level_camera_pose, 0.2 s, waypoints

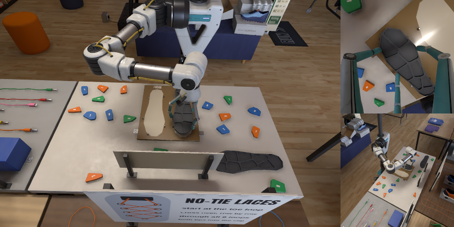R 97 691 536, 0 100 0, -40 0 92, 112, tips 0 -59 199, 60 34 199, -50 31 200. Base. Camera 733, 2 78 63, 100 -3 0
R524673384500600500460500592112t500500500i500500500m500500500 B500500500

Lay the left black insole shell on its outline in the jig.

R525673384500600500459500591097t501506500i485491501m509498500
